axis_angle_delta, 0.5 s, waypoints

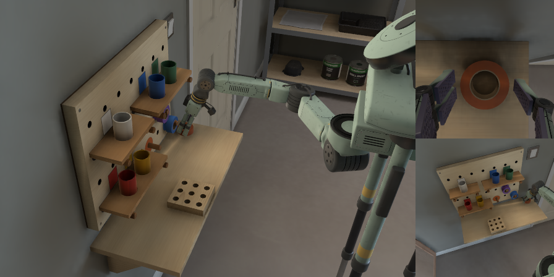R 852 -258 33, 34 0 -94, 0 -100 0, 79. Base. Camera 311 1156 1100, 24 -76 -60, -95 -31 2

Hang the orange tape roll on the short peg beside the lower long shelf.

position: 0.2 0.0 -0.7; rotation: -0.10 -0.91 -0.41 0.5; gripper: 5.8
base: 0.0 0.0 0.0
